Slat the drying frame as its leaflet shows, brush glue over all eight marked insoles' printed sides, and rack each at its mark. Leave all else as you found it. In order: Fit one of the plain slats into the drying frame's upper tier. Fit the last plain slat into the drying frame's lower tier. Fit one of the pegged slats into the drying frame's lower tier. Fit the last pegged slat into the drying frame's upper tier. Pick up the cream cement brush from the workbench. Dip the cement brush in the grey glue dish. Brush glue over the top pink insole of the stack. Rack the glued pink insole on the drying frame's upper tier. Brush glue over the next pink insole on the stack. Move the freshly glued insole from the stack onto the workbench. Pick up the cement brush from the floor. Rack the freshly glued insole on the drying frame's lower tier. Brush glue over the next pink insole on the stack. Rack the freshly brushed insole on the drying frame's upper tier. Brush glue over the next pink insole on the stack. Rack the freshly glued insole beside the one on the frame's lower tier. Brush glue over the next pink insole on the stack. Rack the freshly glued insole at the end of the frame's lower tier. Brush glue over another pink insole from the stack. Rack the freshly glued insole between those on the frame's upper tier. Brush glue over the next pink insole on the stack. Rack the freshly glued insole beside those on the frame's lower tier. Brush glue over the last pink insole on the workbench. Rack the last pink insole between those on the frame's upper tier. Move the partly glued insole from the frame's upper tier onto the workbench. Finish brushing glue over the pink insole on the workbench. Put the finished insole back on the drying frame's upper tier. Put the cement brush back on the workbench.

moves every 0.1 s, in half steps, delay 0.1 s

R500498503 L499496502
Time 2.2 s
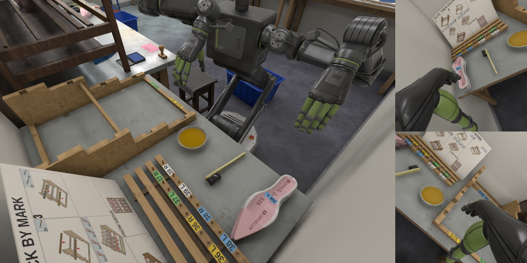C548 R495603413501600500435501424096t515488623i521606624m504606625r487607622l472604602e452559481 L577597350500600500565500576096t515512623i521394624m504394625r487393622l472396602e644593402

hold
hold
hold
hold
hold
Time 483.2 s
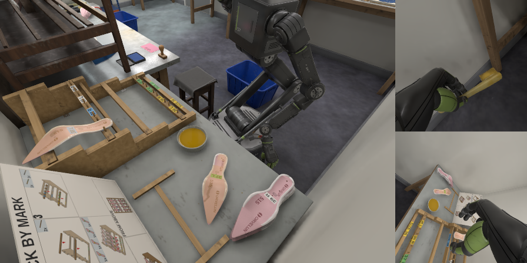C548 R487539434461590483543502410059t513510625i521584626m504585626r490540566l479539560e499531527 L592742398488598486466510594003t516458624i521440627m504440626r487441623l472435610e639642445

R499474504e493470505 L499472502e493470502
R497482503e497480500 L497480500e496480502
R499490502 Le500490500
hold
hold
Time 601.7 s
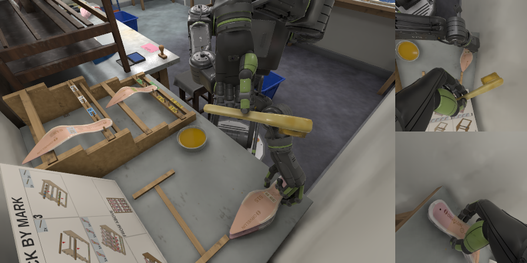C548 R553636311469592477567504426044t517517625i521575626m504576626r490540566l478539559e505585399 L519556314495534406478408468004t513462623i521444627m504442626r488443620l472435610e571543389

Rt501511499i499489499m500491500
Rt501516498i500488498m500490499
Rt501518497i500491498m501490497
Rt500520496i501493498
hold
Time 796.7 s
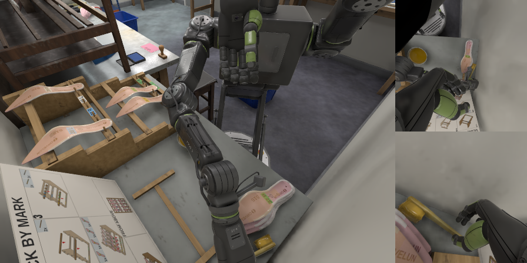C548 R516639268489598481536486408028t515525625i524568626m506568625r490540566l478539560e485596370 L521544325495534406478408468024t515473624i522433626m504434626r488433622l472430610e586522368

hold
hold
hold
R503498503
hold
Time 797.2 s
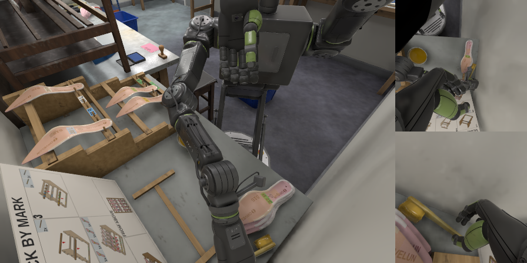C548 R516639268489597481536486408028t515525625i524568626m506568625r490540566l478539560e485596370 L521544325495534406478408468024t515473624i522433626m504434626r488433622l472430610e586522368

hold
hold
hold
hold
hold
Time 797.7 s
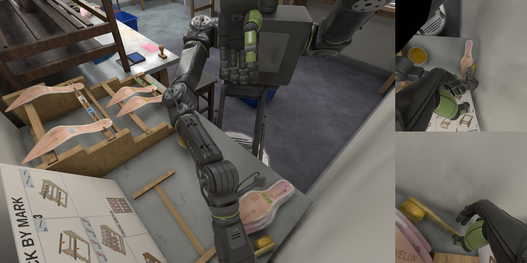C548 R516639268489598481536486408028t515525625i524568626m506568625r490540566l478539560e485596370 L521544325495534406478408468024t515473624i522433626m504434626r488433622l472430610e586522368

hold
hold
hold
hold
hold
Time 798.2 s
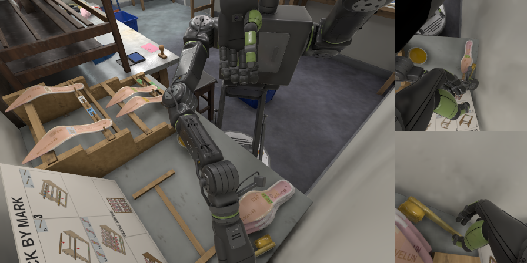C548 R516639268489598481536486408028t515525625i524568626m506568625r490540566l478539560e485596370 L521544325495534406478408468024t515473624i522433626m504434626r488433622l472430610e586522368

R502502501
R502506501
R500510503
R500510503
R500510503
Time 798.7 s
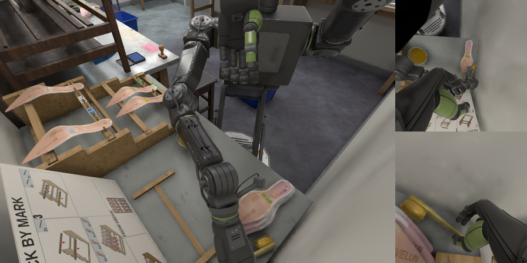C548 R516641268489598481536486408028t515525625i524568626m506568625r490540566l478539560e485597370 L521544325495534406478408468024t515473624i522433626m504434626r488433622l472430610e586522368

R502508501
R502508501
R503506503
R503506503
R502504501
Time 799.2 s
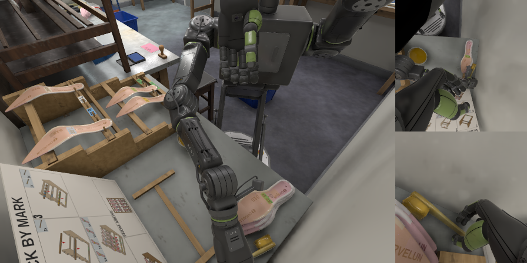C548 R516644268489597481536486408028t515525625i524568626m506568625r490540566l478539560e486598370 L521544325495534406478408468024t515473624i522433626m504434626r488433622l472430610e586522368

R500498503
hold
R502498501
hold
hold
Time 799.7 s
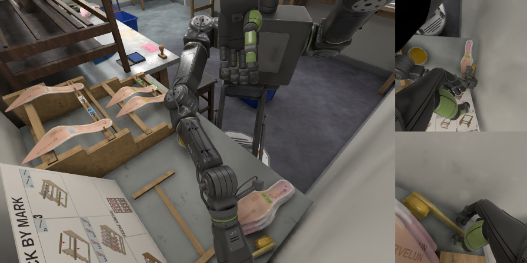C548 R516644268489598481536486408028t515525625i524568626m506568625r490540566l478539560e486598370 L521544325495534406478408468024t515473624i522433626m504434626r488433622l472430610e586522368

hold
hold
R502496501
R502492501t500500499
hold
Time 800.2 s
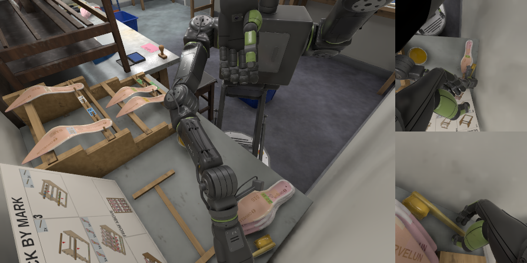C548 R516644268489598481536486408028t515525624i524568626m506568625r490540566l478539560e486598370 L521544325495534406478408468024t515473624i522433626m504434626r488433622l472430610e586522368

hold
hold
Rt500500501
Rt500499501i499500500
Rt501512501i498494500m498493501
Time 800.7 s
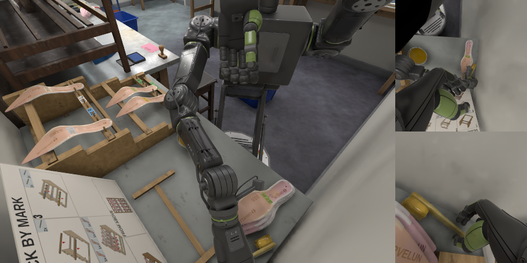C548 R516643268489598481536486408028t515525624i523568626m506568625r490540566l478539560e486598370 L521544325495534406478408468024t515473624i522433626m504434626r488433622l472430610e586522368

Rt501513500
Ri499494500
Ri499494500m500492499
Ri499493500m500494499
hold
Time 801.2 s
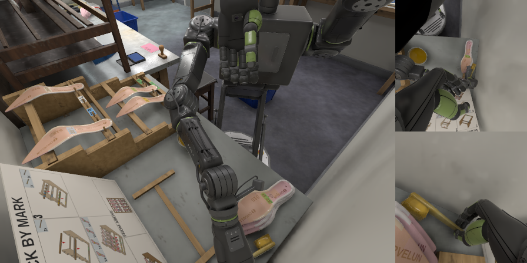C548 R516643268489598481536486408006t516537625i521559626m504558626r490540566l478539560e486598370 L521544325495534406478408468024t515473624i522433626m504434626r488433622l472430610e586522368

Ri500497499m500497499
Rt499502500i500498499m500496499
Rt499503499i500499499m500496499
Rt499505499i500498499m499496499
Rt499506498i500497498
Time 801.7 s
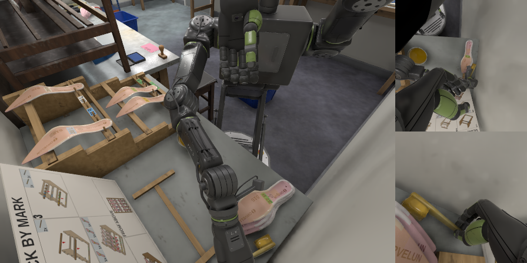C548 R516643268489597481536486408004t516537625i521556625m504555626r490540566l478539560e486598370 L521544325495534406478408468024t515473624i522433626m504434626r488433622l472430610e586522368

Rt499507497m500497498
Rt499508497i500496499m501498498
hold
hold
hold
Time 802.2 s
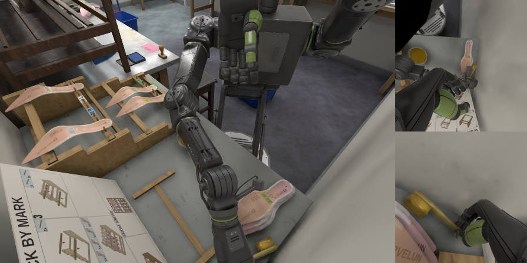C548 R516643268489598481536486408003t515538624i521556625m504555625r490540566l478539560e486598370 L521544325495534406478408468024t515473624i522433626m504434626r488433622l472430610e586522368

Rt498501500i499499500m500501501
Rt498501501i499498500
Rm501502502
Rt499503500i499496499m501501501
Rt500505499i500496498m501500500
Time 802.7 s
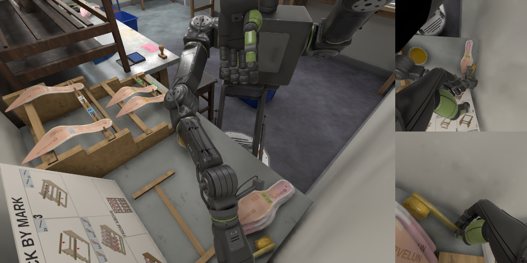C548 R516643268489597481536486408005t514537625i520556626m505557627r490540566l478539560e486598370 L521544325495534406478408468024t515473624i522433626m504434626r488433622l472430610e586522368

Rt500506497i501497498m500499499
hold
hold
Rt500501500i500499501m499497499
Ri499498500m499496498
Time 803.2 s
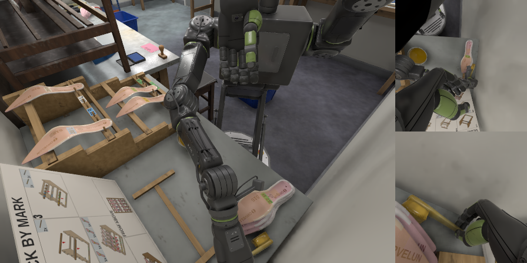C548 R516643268489598481536486408004t513538624i522556625m504557626r490540566l478539560e486598370 L521544325495534406478408468024t515473624i522433626m504434626r488433622l472430610e586522368

Rm499494497
Rt501504499i498497499
Rt502506498m500495497
Rt503508497i500498499m501497498
hold
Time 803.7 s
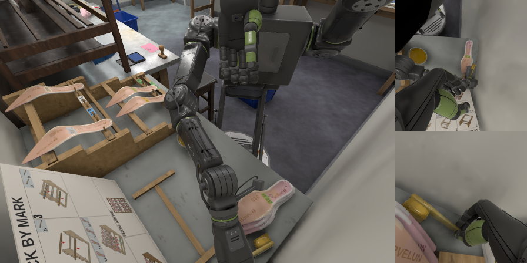C548 R516643268489598481536486408003t514537625i520556626m503554624r490540566l478539560e486598370 L521544325495534406478408468024t515473624i522433626m504434626r488433622l472430610e586522368

hold
hold
hold
R500500503
R500502503
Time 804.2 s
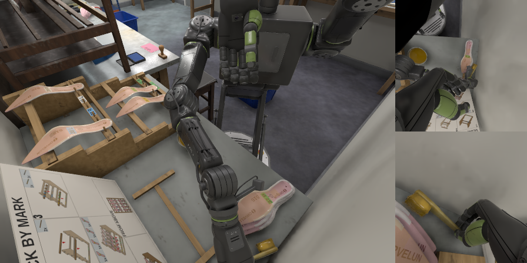C548 R516643268489597481536486408003t515537624i521556626m504554624r490540566l478539560e486598370 L521544325495534406478408468024t515473624i522433626m504434626r488433622l472430610e586522368

R502502501
R502502501
hold
hold
Rt501505500i500495498m500499500
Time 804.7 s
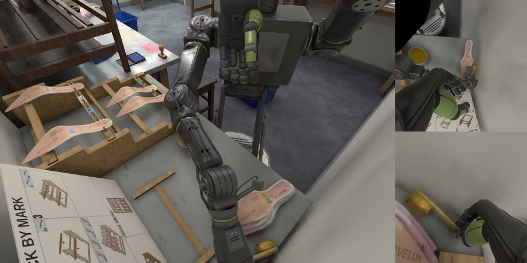C548 R516644268489597480536486408003t515537624i521556626m504554624r490540566l478539560e486598370 L521544325495534406478408468024t515473624i522433626m504434626r488433622l472430610e586522368

Rt501508499i500491497m500500501
Rt502512498i500488495m500500501
Rt502515497m500500499
Rt502518495i500487495
Rt503521492m500499498
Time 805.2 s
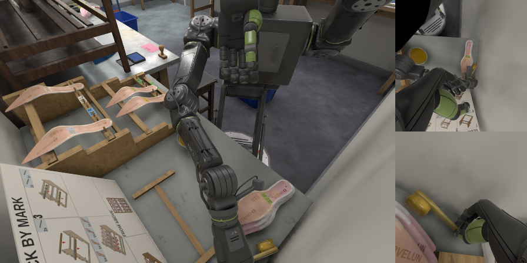C548 R516643268489597480536486408002t515539626i522556625m504555624r490540566l478539560e486598370 L521544325495534406478408468024t515473624i522433626m504434626r488433622l472430610e586522368

hold
Rt499502498i497495498m500498500
Rt499503496i496490496m500495500
Rt499503496i496487495m501493500
Rt500508494i498487494m501493499
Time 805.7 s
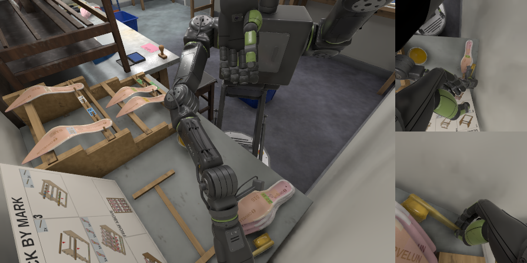C548 R516643268489597480536486408003t514536624i521553625m504553624r490540566l478539560e486598370 L521544325495534406478408468024t515473624i522433626m504434626r488433622l472430610e585522368

Rt502514494i499488494
Rt502518494m500498499
hold
hold
hold
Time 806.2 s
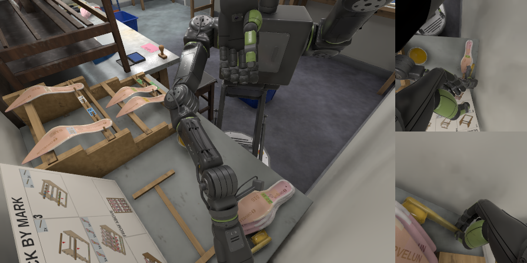C548 R516644268489597480536486408002t514535623i520551623m504552624r490540566l478539560e486598370 L521544325495534406478408468024t515473624i522433626m504434626r488433622l472430610e586522368

hold
hold
hold
hold
hold
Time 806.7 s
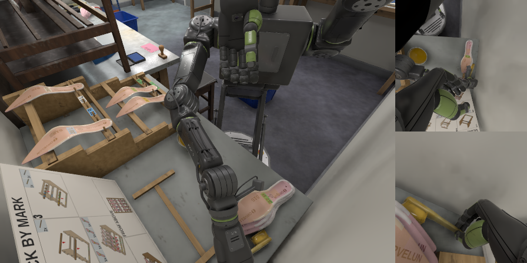C548 R516644268489597480536486408002t514535623i520552624m504552624r490540566l478539560e486598370 L521544325495534406478408468024t515473624i522433626m504434626r488433622l472430610e586522368

hold
hold
hold
hold
hold
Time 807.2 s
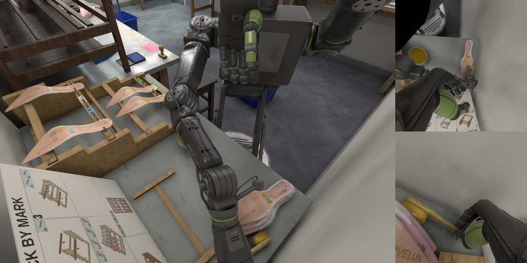C548 R516644268489597480536486408002t514535623i520552624m504552624r490540566l478539560e486598370 L521544325495534406478408468024t515473624i522433626m504434626r488433622l472430610e586522368

hold
hold
hold
hold
hold
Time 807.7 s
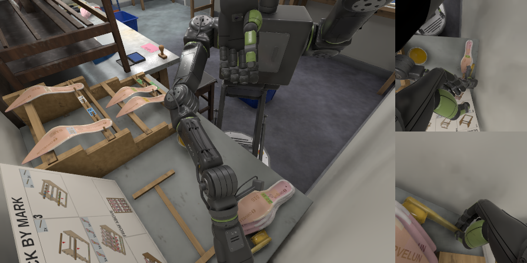C548 R516644268489597480536486408002t514535623i520552624m504552624r490540566l478539560e486598370 L521544325495534406478408468024t515473624i522433626m504434626r488433622l472430610e585522368

hold
hold
Rt501497501i500507501m500507500
Rt501495502i499506501
Rt501493502i499506500
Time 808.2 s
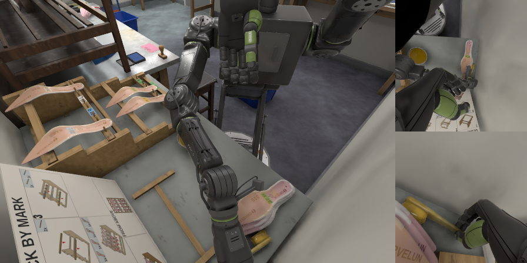C548 R516644268489597481536486408008t514533624i520556624m504557623r490540566l478539560e486598370 L521544325495534406478408468024t515473624i522433626m504434626r488433622l472430610e585522368

Ri499506500m500507500
Rt500499500i501506501m500503501
Rt501502499i501504501
Rt502504499i501501501m500499501
Rt500503499
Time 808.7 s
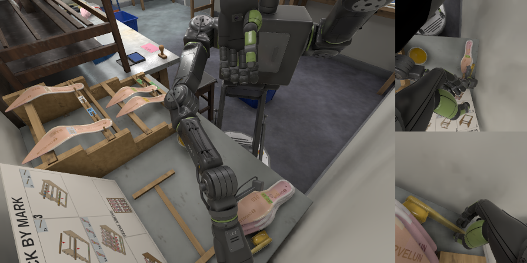C548 R516644268489598481536486408015t515532624i520562625m504562625r490540566l478539560e486598370 L521544325495534406478408468024t515473624i522433626m504434626r488433622l472430610e586522368

hold
hold
Rt499505500i501494500m500493500
Rt501510499
Rt501509499i500494500
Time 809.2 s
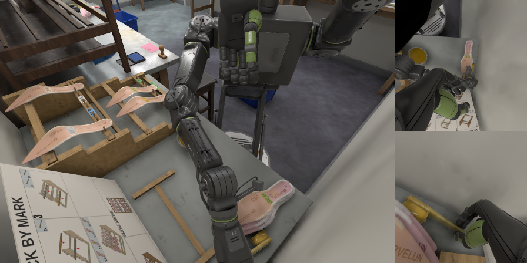C548 R516644268489598481536486408007t514536624i521558625m504557625r490540566l478539560e486598370 L521544325495534406478408468024t515473624i522433626m504434626r488433622l472430610e586522368

Rt501511498i500496500m500495500
Rt502515496i499494499m500493499
Rt502519494m500492499
Rt502522492i499492498m500491497
Rt503523490i499491498m501489495
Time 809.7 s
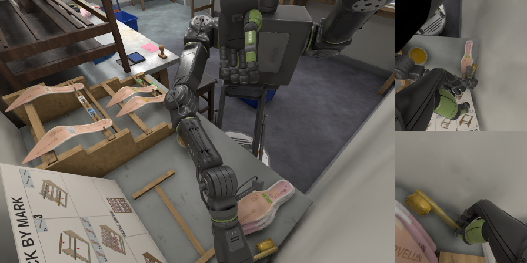C548 R516644268489597481536486408002t515541625i521559627m503557628r490540566l478539560e486598370 L521544325495534406478408468024t515473624i522433626m504434626r488433622l472430610e586522368

Rt502522490i499490497
hold
hold
hold
hold
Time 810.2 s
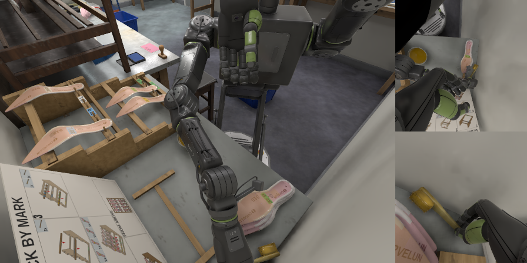C548 R516644268489597481536486408002t516541624i520559627m504557627r490540566l478539560e486598370 L521544325495534406478408468024t515473624i522433626m504434626r488433622l472430610e586522368

R500496503
R499486504
R499472507
R499452507500498500500
R498440511500494500500
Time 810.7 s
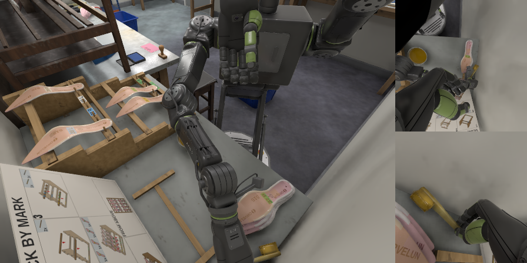C548 R516639269489598481537486408002t516541624i520559627m504556627r490540566l478539560e484597370 L521544325495534406478408468024t515473624i522433626m504434626r488433622l472430610e586522368

R498436517500490500500
R496440526500486500500
R493446539500484500500
R490454547500482500500
R493464547500482500500
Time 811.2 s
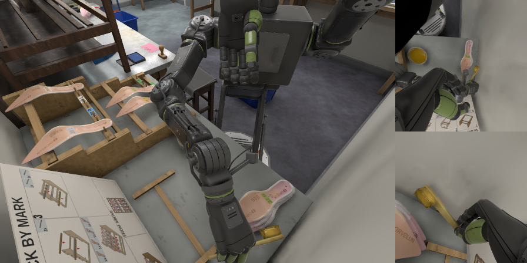C548 R514624276491597479549486414001t517542624i520560627m504556627r490540566l478539560e473594373 L521544325495534406478408468024t515473624i522433626m504434626r488433622l472430610e586522368

R496472539500486500500
R497484524503492500500
hold
hold
R503496500
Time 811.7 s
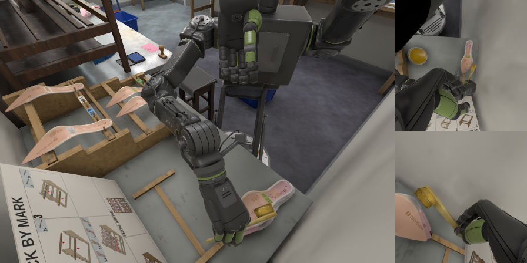C548 R513621282493598479554486417001t517542624i520560627m504556627r490540566l478539560e469594375 L520544325495534406478408468024t515473624i522433626m504434626r488433622l472430610e586522368

hold
hold
hold
hold
hold
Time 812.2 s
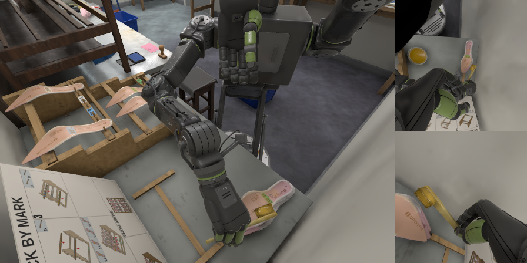C548 R513620281493598480554486417001t517542624i520560627m504556627r490540566l478539560e469594375 L520544325495534406478408468024t515473624i522433626m504434626r488433622l472430610e586522368

hold
hold
hold
hold
hold
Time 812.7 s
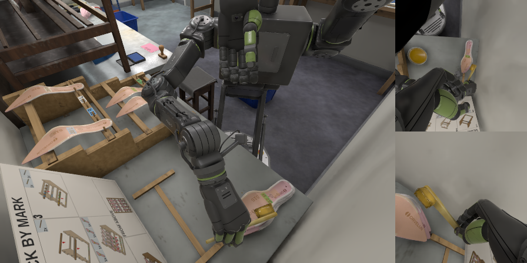C548 R513620281493598480554486417001t517542624i520560627m504556627r490540566l478539560e469594375 L520544325495534406478408468024t515473624i522433626m504434626r488433622l472430610e586522368

hold
hold
hold
hold
hold
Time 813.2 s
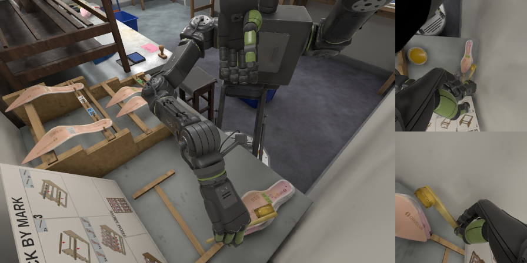C548 R513620281493598480554486417001t517542624i520560627m504556627r490540566l478539560e469594375 L520544325495534406478408468024t515473624i522433626m504434626r488433622l472430610e586522368

hold
hold
hold
hold
hold
